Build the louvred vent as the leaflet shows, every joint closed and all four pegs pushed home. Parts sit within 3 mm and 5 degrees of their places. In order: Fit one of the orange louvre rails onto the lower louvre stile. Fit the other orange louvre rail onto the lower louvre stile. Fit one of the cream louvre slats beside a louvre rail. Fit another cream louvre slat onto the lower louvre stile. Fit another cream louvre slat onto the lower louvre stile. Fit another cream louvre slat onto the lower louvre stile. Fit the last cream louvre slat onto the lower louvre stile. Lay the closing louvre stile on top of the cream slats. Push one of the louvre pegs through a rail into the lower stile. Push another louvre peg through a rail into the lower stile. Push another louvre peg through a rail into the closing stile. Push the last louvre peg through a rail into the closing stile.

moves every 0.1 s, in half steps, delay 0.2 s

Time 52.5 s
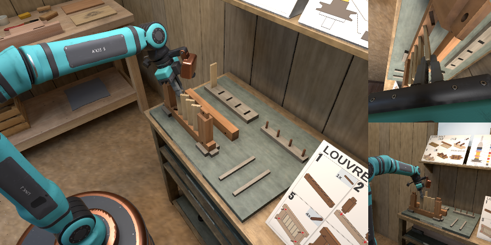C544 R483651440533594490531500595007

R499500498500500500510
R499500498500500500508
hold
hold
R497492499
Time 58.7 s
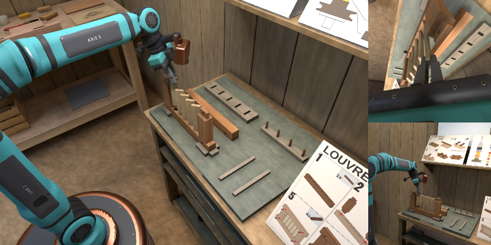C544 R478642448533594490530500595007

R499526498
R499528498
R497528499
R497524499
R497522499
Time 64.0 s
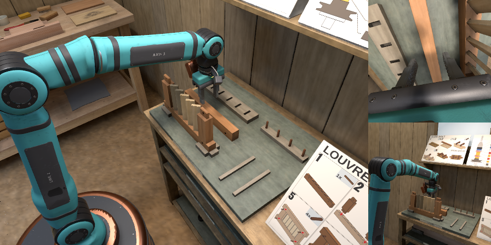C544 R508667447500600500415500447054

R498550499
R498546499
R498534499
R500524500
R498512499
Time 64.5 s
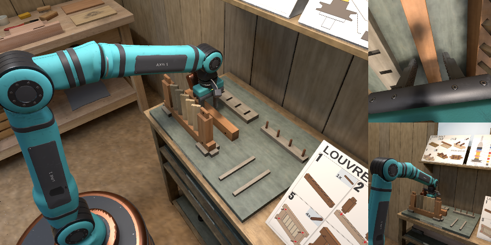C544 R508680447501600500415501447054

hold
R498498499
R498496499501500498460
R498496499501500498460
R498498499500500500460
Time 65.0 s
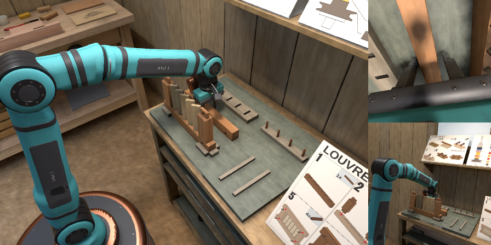C544 R508684447501600500415501447054

R500498500500500500468
hold
hold
R498498499
hold
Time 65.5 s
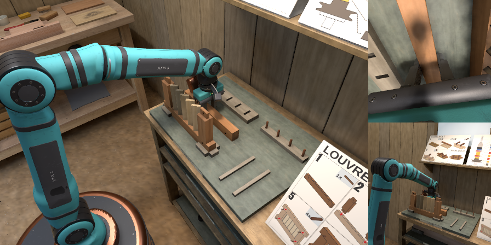C544 R508684447501600500415501447032

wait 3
R498486499
R498472499
R499442497500500500500
R499414494499500502500
R493384489
R482364484
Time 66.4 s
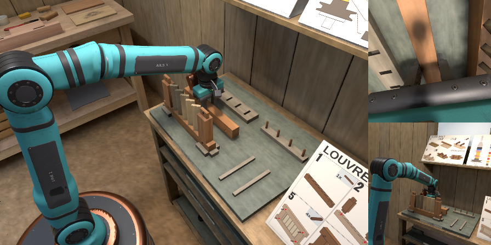C544 R508678447501600500415501447032

R467356477
R454358471501500498500
R440366464
R430376461501500498500
R430402461500500500500
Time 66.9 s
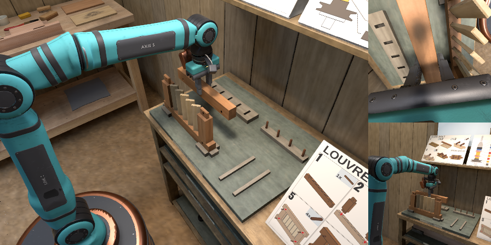C544 R502649443501600500416501447032

R437432465
R457468475
R475490487498500503500
R490500494
R497500498
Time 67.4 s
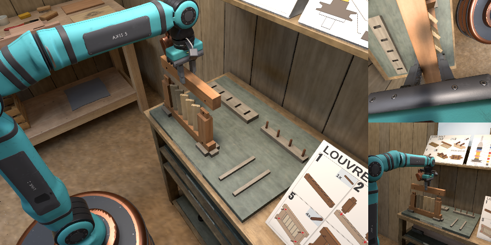C544 R489633435501600500416501446032

hold
hold
hold
R495500497
R490504494501500498500
R485508490
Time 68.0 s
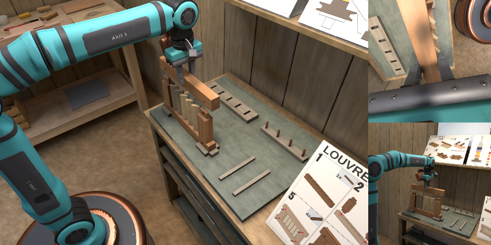C544 R489633435500600500416500446032

R481512488
R485516490
R488516493
R493516496
R497516498
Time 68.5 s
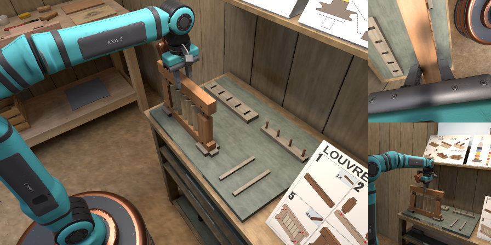C544 R486637433501600500416501446032

R498518499
R500520500
R498522499
R498522499
R498518499
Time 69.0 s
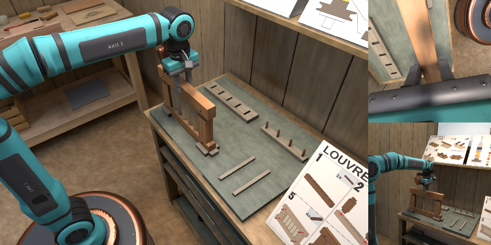C544 R486641433501600500415501447032

R498512499
hold
hold
hold
R498502499500500500518
hold
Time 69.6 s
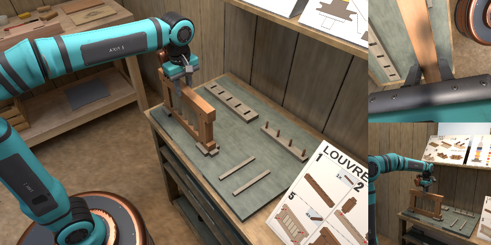C544 R486645433501600500415501447032

hold
hold
R498492499
R498482499
R506466499500502500500
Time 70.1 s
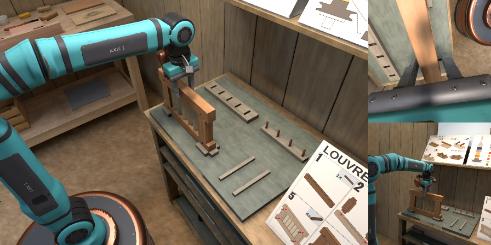C544 R486645433501600500415501447050

R519446500497504501500
R548442499490508501500
R580452496481514500500
R609482489474522493500
R628518481471528483500
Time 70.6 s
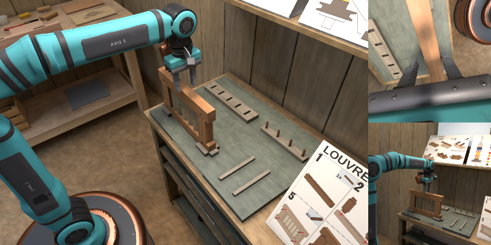C544 R489637433500600498414500448050

R632552472468530474474
R630576468468528470500
R626588467469526470500
R625592471470526472500
R626590475471528480500
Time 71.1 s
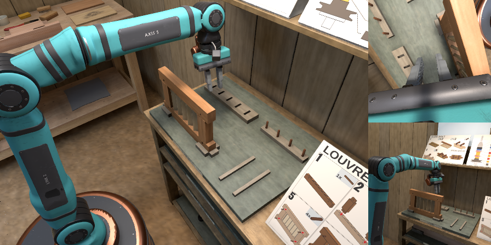C544 R516642429509597476406501466024

R627584477472530488500
R624578478474534498500
R620572478475536505500
R601560481479534509500
R575544486483526511500
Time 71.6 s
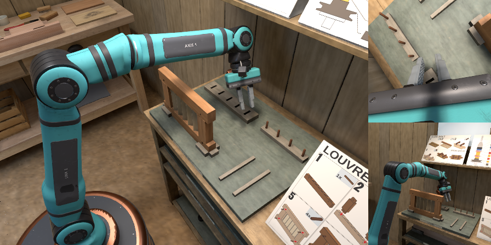C544 R543661424513588454401507487024

R544524489490518508500
R520508496
hold
hold
hold
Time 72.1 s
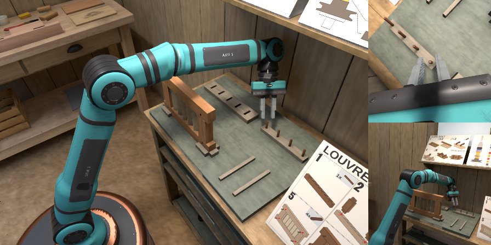C544 R559671421497582443400500505024

hold
hold
R498504498
R498512500
R498526500
R500534500500498500500
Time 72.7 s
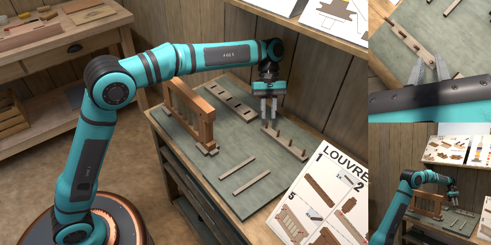C544 R559671421497582443400500505024

R500532500
R498524500
R498512500
R498504500500500498476
hold
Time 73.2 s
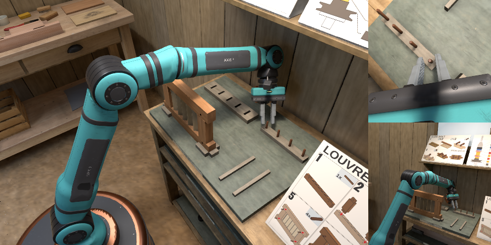C544 R560678421497582443400500504024

hold
hold
R498496500
R498488500
R496478500
R492460500500502496500
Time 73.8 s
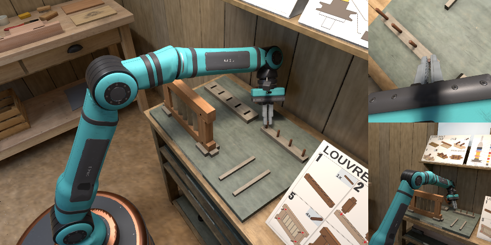C544 R560678421498582443400501504007

R484444503502504490500
R464426506507510474500
R440416509510516459500
R414408510516520445500
R399406512520522440500
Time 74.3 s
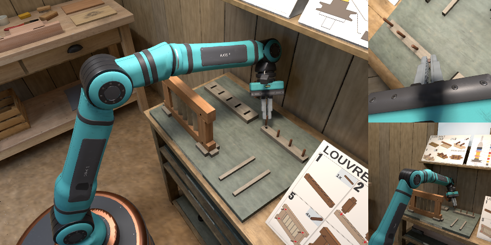C544 R557670422501583444400506507007

R388406510524520438500
R384408510527518440500
R380412506529516443500
R378416503532514447500
R374424500536512448500
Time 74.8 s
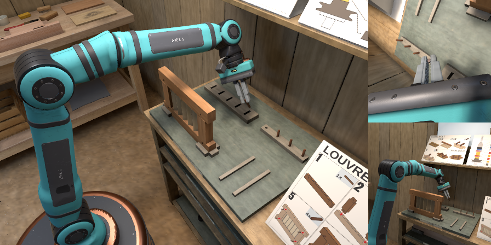C544 R536650424530583454415545526007

R371430497539512451500
R366440494544510451500
R362448493548508453500
R359466493552504454500
R357480495557500458500
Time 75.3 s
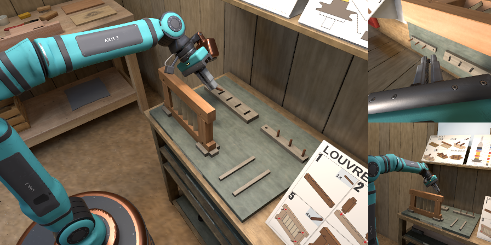C544 R509634424559576471441564549007

R361506504563496463500
R366530514567494468500
R380562528566490478500
R394586541563486487500
R415608555554484497500
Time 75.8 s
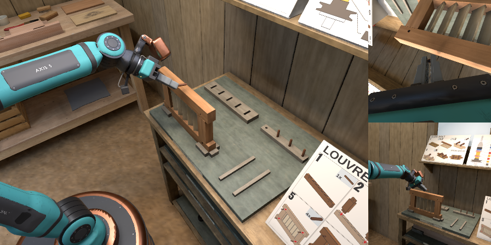C544 R478631424581559501461552576007

R429622562546484506500
R444632568538484513500
R453636568531486519500
R462634566522486523500
R469628561516488525500
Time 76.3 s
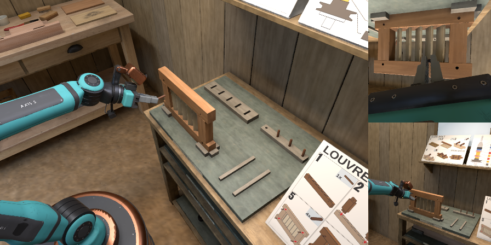C544 R459654436581550531455520587007

R484602548510492519500
R498572538507494516500
R508536526
R511514516
hold
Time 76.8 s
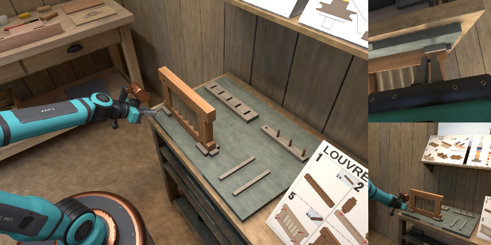C544 R453679448570556543447501585007

R503498502
hold
hold
R498490499
R498482499
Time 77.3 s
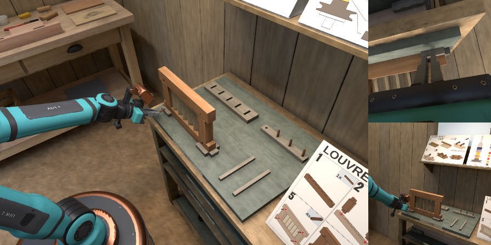C544 R455681450569557544446500584007

R497472498
R495470497
R492486495
R488506492
R493522496
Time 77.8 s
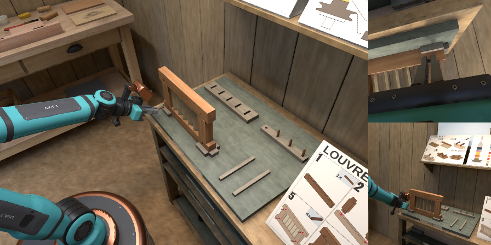C544 R455677450569557544446500584007

R500526500
R507518504
R508508505
hold
R502498501
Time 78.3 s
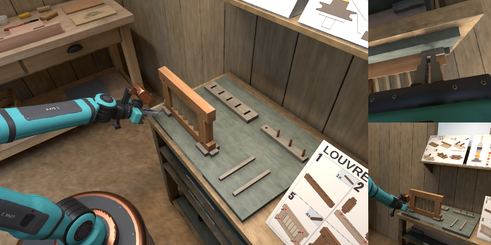C544 R454681449569557544446500584007

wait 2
R505498503
R512498508500502500500
R519498512
R522498514
R524498515
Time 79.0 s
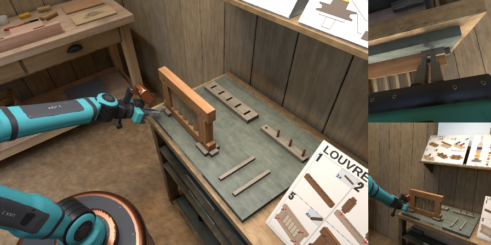C544 R456681450569557544446500584007

R525498513
R526498514500500500500
R525498516
R522498514
R517496511
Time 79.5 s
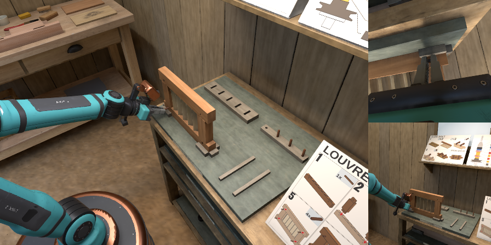C544 R461681454569558544447500585007

hold
hold
R502498501
hold
hold
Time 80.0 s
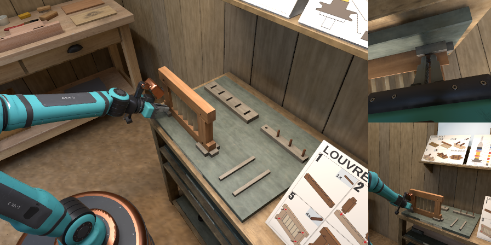C544 R465681456569558543447500585007

R502498501500500500513
hold
hold
hold
R498496499
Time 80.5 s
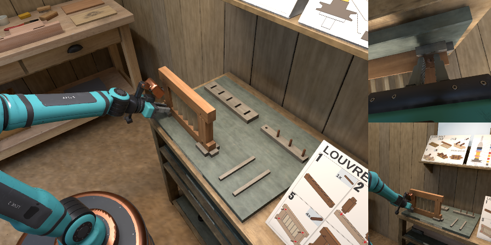C544 R465681456569558543447500585020

R493494493
R485488486
R478468472499502494500
R481442459495504490500
R495406447490506482500
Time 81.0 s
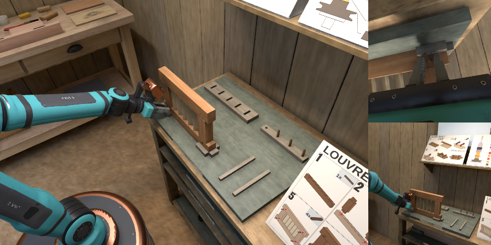C544 R464681455569558543447500585020

R514380438485508479500
R529362431478510478500
R541358426473514479504
R550362423466516483500
R561370424456516488500
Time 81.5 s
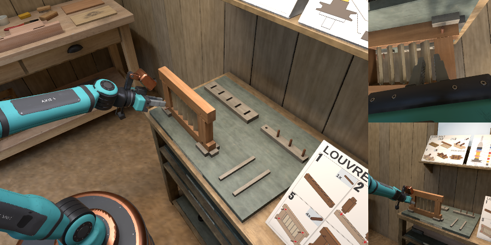C544 R465661444578552536451513586020

R580384426447516498500
R597402433438516510500
R618432447433512521500
R632460460428508530500
R643492474431504539500
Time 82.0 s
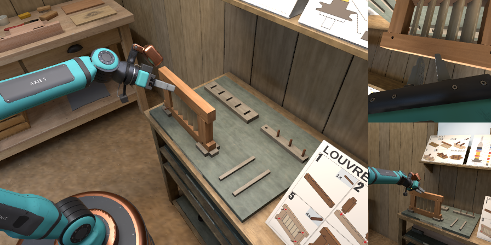C544 R479634428583555509462544581024

R647516481435500545500
R647538487442498550500
R644552487448494550500
R640564487454492553500
R636574485458490553500
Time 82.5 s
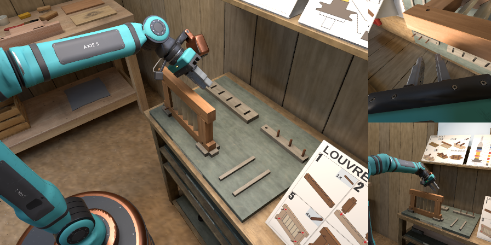C544 R509632422563573475445565553024

R630580481463488554500
R625584476468484555500
R620588471472482557500
R616590469474480562500
R611590466477480562500
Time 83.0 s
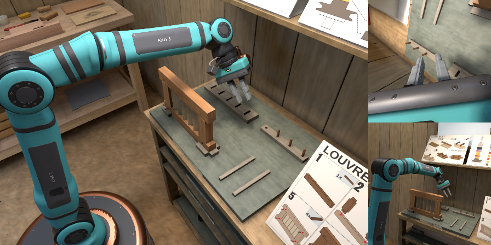C544 R539648418534583455418549528024

R603584464482478561500
R580566467488482551500
R553544476492486537500
R527520486494492521500
hold
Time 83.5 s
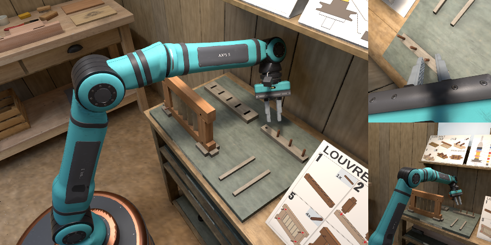C544 R563667411503583445401509508024

hold
R498498500500500500500
hold
hold
R498504500
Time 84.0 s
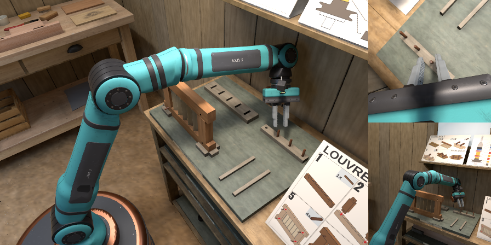C544 R567670410497582443400500505024

R498512500
R498526500
R498536500
R498534500
R498526500
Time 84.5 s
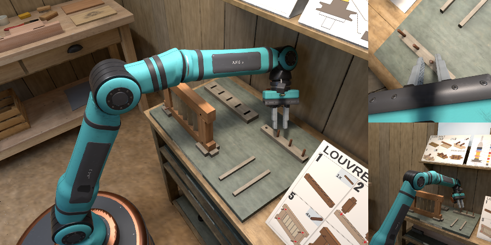C544 R567673409497582443400500505024

R498512500
R498504500502500500476
hold
hold
hold
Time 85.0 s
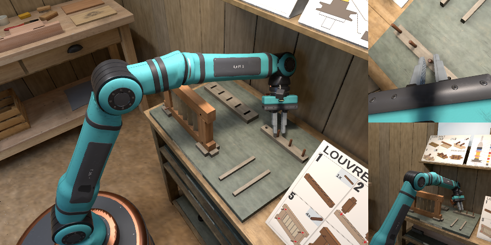C544 R567678410497582443400500505008

R496496500
R496488500
R496478500
R492464498504502498500
R484454493510504498500
R461454478524512495500
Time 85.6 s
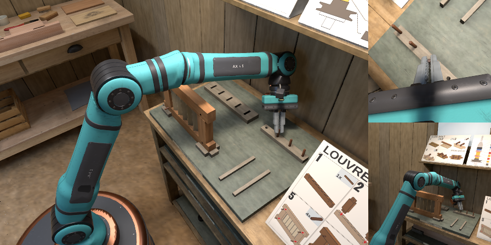C544 R567677409497582443400500505007

R436460462541520490500
R410470444557530486500
R390478436567538485500
R382484432572542482500
R378486431572544482500
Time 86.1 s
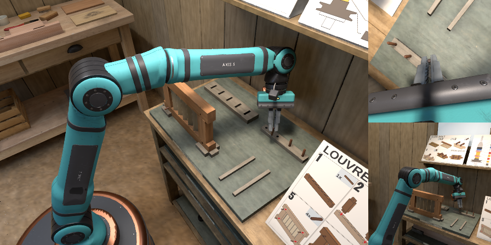C544 R557669404497593462401503516007

R377488432569544479500
R376492438566546477500
R374498446564548473500
R373502456562548468500
R372512471559548462500
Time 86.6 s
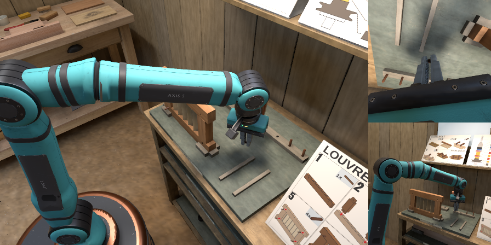C544 R531667389507599514412500548007

R375522487553548457500
R379534513546544455500
R384542534535538453500
R396550555523530459500
R409548563513522467500
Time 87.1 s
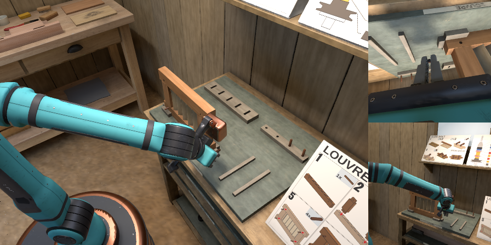C544 R504670383545577545434494575007

R438540562506514477500
R466526550505506486500
R491514532
R504504519501500498500
hold
